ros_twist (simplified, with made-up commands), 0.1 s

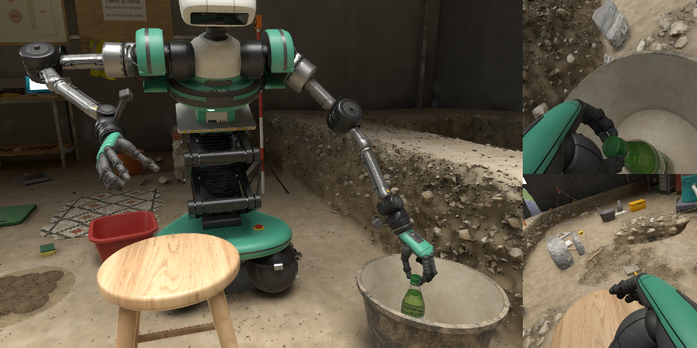R 545 -235 620, 40 67 -62, 86 -52 0, 96, tips 15 -11 123, 21 102 125, 4 104 125, -13 105 122, -28 103 103. L 546 508 240, 0 0 -100, -90 -44 0, 23, tips 16 -29 124, 23 -67 125, 6 -67 125, -10 -43 56, -22 -42 51. Camera 1375 -143 795, -95 22 -23, 23 97 -3

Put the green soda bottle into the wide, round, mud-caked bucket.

right_twist: {linear: {x: 0.000, y: 0.000, z: 0.000}, angular: {x: 0.00, y: 0.00, z: 0.00}}
right_gripper: {position: 0.096}
right_thumb: {thumb_x: 0.000, thumb_y: 0.000, thumb_z: 0.000}
right_index: {index_x: 0.000, index_y: 0.000, index_z: 0.000}
right_middle: {middle_x: 0.000, middle_y: 0.000, middle_z: 0.000}
right_ring: {ring_x: 0.000, ring_y: 0.000, ring_z: 0.000}
right_little: {little_x: 0.000, little_y: 0.000, little_z: 0.000}
left_twist: {linear: {x: 0.000, y: 0.000, z: 0.000}, angular: {x: 0.00, y: 0.03, z: 0.03}}
left_gripper: {position: 0.009}
left_thumb: {thumb_x: -0.011, thumb_y: 0.180, thumb_z: 0.090}
left_index: {index_x: 0.010, index_y: -0.090, index_z: 0.030}
left_middle: {middle_x: 0.002, middle_y: -0.080, middle_z: 0.050}
left_ring: {ring_x: 0.000, ring_y: 0.000, ring_z: 0.000}
left_little: {little_x: 0.000, little_y: 0.000, little_z: 0.000}
